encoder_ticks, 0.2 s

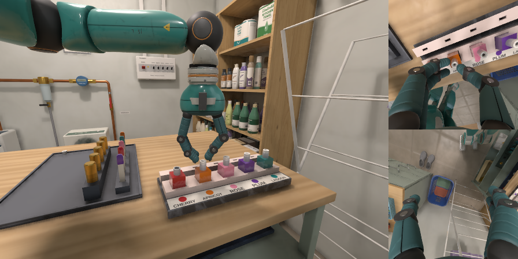R joints 156 -14 116 111 50 98 26, 329 -270 377, 0 0 -100, 0 100 0, 126, tips 0 -75 146, 12 74 147, -12 74 147. L joints 72 77 -62 111 -89 87 4, 422 295 97, 0 0 -100, 69 -73 0, 11, tips 0 15 145, 12 -14 146, -12 -13 146. Torso joints 482. Base. Head 45 14. Camera 174 66 238, 68 69 -25, 71 -70 0
3821,1894,3367,3316,2613,3167,2349,126,0,-75,146,12,74,147,-12,74,147,2868,2924,1345,3316,1032,3033,2095,11,0,15,145,12,-14,146,-12,-13,146,482,0,0,2048,2564,2211

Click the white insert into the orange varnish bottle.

3820,1894,3367,3316,2613,3167,2349,126,0,-75,146,12,74,147,-12,74,147,2868,2923,1344,3316,1032,3034,2095,15,0,17,145,12,-16,146,-12,-15,147,482,0,0,2048,2563,2211
